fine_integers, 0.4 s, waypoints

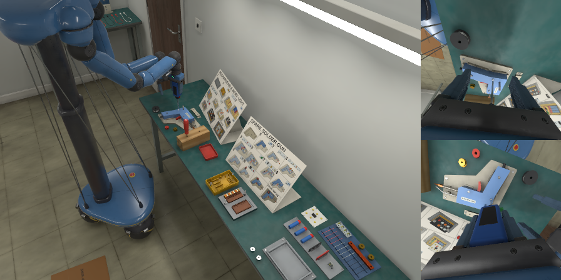R 479 162 201, 0 0 -100, -75 66 0, 46. L 422 261 133, 13 -37 -92, 94 33 0, 81. Base. Camera 403 -1487 1289, 13 72 -68, 99 -17 1
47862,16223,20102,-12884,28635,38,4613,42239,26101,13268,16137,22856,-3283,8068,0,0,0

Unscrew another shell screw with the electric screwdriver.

47862,16223,19102,-12885,28630,44,3618,42292,26076,13298,16170,22835,-3293,8068,-12,-31,3
